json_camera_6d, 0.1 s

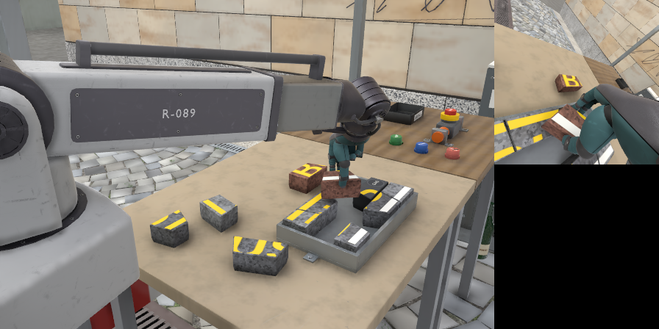R 205 23 970, 4 91 41, -1 -41 91, 45, tips 15 16 122, 25 76 123, 7 76 123, -8 29 65, -17 31 57. Base. Camera 533, -2 -91 -41
{"arm": {"position": [0.205, 0.023, 0.970], "rotation": [-0.999, 0.041, 0.002, -0.015, -0.408, 0.913], "gripper": 0.045, "thumb": [0.015, 0.016, 0.122], "index": [0.025, 0.076, 0.123], "middle": [0.007, 0.076, 0.123], "ring": [-0.008, 0.029, 0.065], "little": [-0.017, 0.031, 0.057]}, "base": [0.000, 0.000, 0.000]}

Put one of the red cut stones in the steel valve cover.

{"arm": {"position": [0.225, 0.038, 0.932], "rotation": [-0.909, 0.195, -0.369, -0.416, -0.364, 0.833], "gripper": 0.030, "thumb": [0.018, 0.048, 0.112], "index": [0.022, 0.058, 0.120], "middle": [0.006, 0.058, 0.117], "ring": [-0.008, 0.028, 0.064], "little": [-0.016, 0.031, 0.058]}, "base": [0.000, 0.000, 0.000]}
